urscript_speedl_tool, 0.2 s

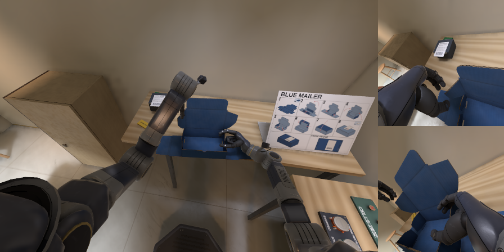R 168 593 430, -98 18 7, 5 -11 99, 47, tips 15 16 125, 24 78 125, 6 78 125, -10 40 67, -22 39 59. L -49 460 480, 13 99 0, 64 -8 -77, 31, tips 15 -23 124, 24 -69 125, 6 -69 125, -10 -40 65, -21 -39 59. Base. Camera 665, 0 75 66, 100 0 0

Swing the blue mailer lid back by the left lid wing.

speedl(in_tool([0.000, 0.000, 0.000, 0.00, 0.00, 0.00]), a=5) # right
rq_move(132) # right
set_thumb([0.005, 0.000, -0.002]) # right
set_index([0.000, 0.000, 0.000]) # right
set_middle([0.000, 0.000, 0.000]) # right
set_ring([0.000, 0.000, 0.000]) # right
set_little([0.000, 0.000, 0.000]) # right
speedl(in_tool([0.011, -0.014, 0.006, 0.02, 0.06, -0.15]), a=5) # left
rq_move(169) # left
set_thumb([0.000, 0.010, 0.003]) # left
set_index([0.000, -0.011, 0.002]) # left
set_middle([0.000, -0.006, 0.001]) # left
set_ring([0.000, 0.000, 0.000]) # left
set_little([-0.001, 0.000, 0.005]) # left
set_base([0.000, 0.000, 0.00])
